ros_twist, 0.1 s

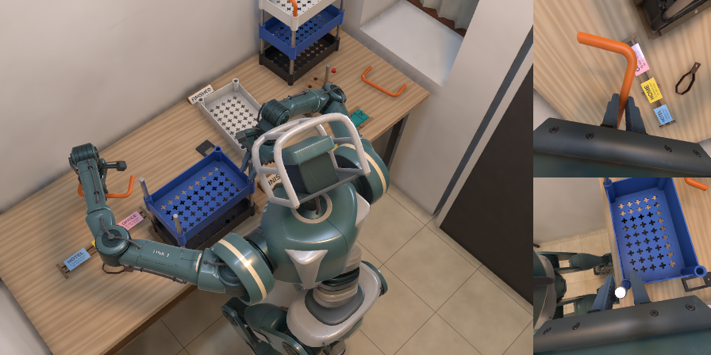R 294 -24 976, 0 49 -87, 100 1 1, 27. L 591 310 852, -1 -1 -100, -73 68 0, 13. Base. Camera -396 547 2317, 40 -37 -84, -67 -74 1

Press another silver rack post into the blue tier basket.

right_twist: {linear: {x: -0.001, y: 0.000, z: 0.073}, angular: {x: 0.00, y: 0.00, z: 0.00}}
right_gripper: {position: 0.027}
left_twist: {linear: {x: 0.000, y: 0.000, z: 0.000}, angular: {x: 0.00, y: 0.00, z: 0.00}}
left_gripper: {position: 0.000}
cmd_vel: {linear: {x: 0.000, y: 0.000}, angular: {z: 0.00}}
